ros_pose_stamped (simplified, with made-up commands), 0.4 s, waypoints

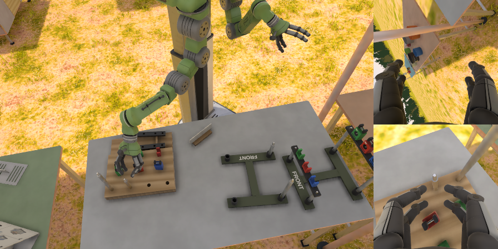R 171 -800 117, 27 -57 -78, -90 -43 0, 34, tips 18 -25 146, 18 25 146, -18 25 147, -18 -25 146. L 406 194 283, 73 26 -63, -66 3 -75, 126, tips 18 74 147, 18 -74 147, -18 -74 147, -18 74 147. Base. Camera 748 -938 1139, -43 39 -81, 76 65 -9
right_pose: {position: {x: 0.1711, y: -0.8002, z: 0.1167}, orientation: {x: 0.795, y: -0.505, z: 0.283, w: 0.179}}
right_gripper: {position: 0.0339}
right_thumb: {thumb_x: 0.0183, thumb_y: -0.0251, thumb_z: 0.1464}
right_index: {index_x: 0.0184, index_y: 0.0248, index_z: 0.1465}
right_middle: {middle_x: -0.0184, middle_y: 0.0250, middle_z: 0.1465}
right_ring: {ring_x: -0.0184, ring_y: -0.0249, ring_z: 0.1461}
left_pose: {position: {x: 0.4059, y: 0.1940, z: 0.2827}, orientation: {x: -0.665, y: 0.611, z: -0.202, w: 0.380}}
left_gripper: {position: 0.1261}
left_thumb: {thumb_x: 0.0184, thumb_y: 0.0740, thumb_z: 0.1466}
left_index: {index_x: 0.0184, index_y: -0.0741, index_z: 0.1465}
left_middle: {middle_x: -0.0184, middle_y: -0.0741, middle_z: 0.1465}
left_ring: {ring_x: -0.0184, ring_y: 0.0741, ring_z: 0.1465}
base: {forward: 0.0000, left: 0.0000, turn_left: 0.000}

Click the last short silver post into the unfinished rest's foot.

right_pose: {position: {x: 0.1832, y: -0.8229, z: 0.0889}, orientation: {x: 0.793, y: -0.509, z: 0.282, w: 0.180}}
right_gripper: {position: 0.0340}
right_thumb: {thumb_x: 0.0183, thumb_y: -0.0249, thumb_z: 0.1464}
right_index: {index_x: 0.0184, index_y: 0.0248, index_z: 0.1466}
right_middle: {middle_x: -0.0184, middle_y: 0.0253, middle_z: 0.1466}
left_pose: {position: {x: 0.4059, y: 0.1936, z: 0.2827}, orientation: {x: -0.665, y: 0.611, z: -0.202, w: 0.380}}
base: {forward: 0.0000, left: -0.0001, turn_left: 0.000}
